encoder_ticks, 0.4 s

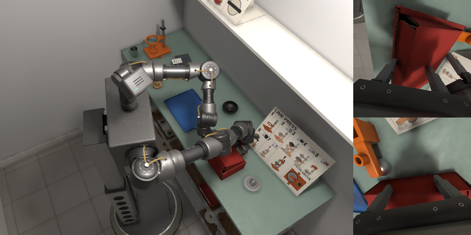R joints 76 -16 -135 29 -45 35 -44, 606 23 76, -6 20 -98, 32 -92 -21, 99. L joints 88 0 -126 106 -53 -33 119, 468 20 125, 36 -13 -93, 90 32 30, 70. Torso joints 924. Base. Camera 107 -714 1531, 11 57 -81, 98 -19 0
2916,1861,509,2380,1535,2450,1545,99,3049,2049,618,3253,1448,1669,3402,70,924,0,0,2048

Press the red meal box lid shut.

2915,1860,505,2377,1535,2457,1544,99,3044,2061,623,3251,1463,1682,3380,69,924,0,0,2048
